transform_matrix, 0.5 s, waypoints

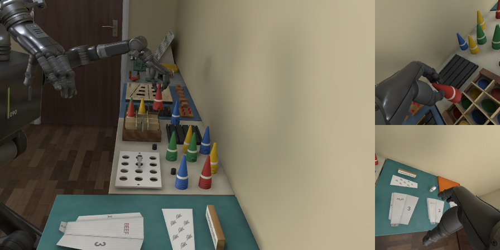R 400 -320 435, 0 0 -100, 99 -15 0, 96, tips 15 -12 123, 21 106 124, 4 106 125, -13 107 122, -28 104 102. L 456 521 211, 6 0 -100, -100 0 -6, 12, tips 15 -33 124, 24 -61 125, 6 -61 125, -10 -43 56, -22 -42 51. Base. Camera 819 -1018 680, -12 92 -38, 98 17 10
right matrix: 0.150 0.989 0.001 0.400 0.989 -0.150 0.003 -0.320 0.003 0.000 -1.000 0.435; gripper: 0.096; thumb: 0.015 -0.012 0.123; index: 0.021 0.106 0.124; middle: 0.004 0.106 0.125; ring: -0.013 0.107 0.122; little: -0.028 0.104 0.102
left matrix: -0.005 -0.998 0.058 0.456 -1.000 0.005 -0.004 0.521 0.004 -0.058 -0.998 0.211; gripper: 0.012; thumb: 0.015 -0.033 0.124; index: 0.024 -0.061 0.125; middle: 0.006 -0.061 0.125; ring: -0.010 -0.043 0.056; little: -0.022 -0.042 0.051
base: 0.000 0.000 0.000

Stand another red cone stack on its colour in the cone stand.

right matrix: 0.150 0.989 0.000 0.400 0.989 -0.150 0.003 -0.319 0.003 0.000 -1.000 0.435
left matrix: -0.005 -0.999 0.054 0.422 -1.000 0.005 -0.003 0.575 0.002 -0.054 -0.999 0.176; gripper: 0.000; thumb: 0.016 -0.045 0.121; index: 0.023 -0.055 0.124; middle: 0.006 -0.055 0.123; ring: -0.010 -0.042 0.056; little: -0.022 -0.041 0.051
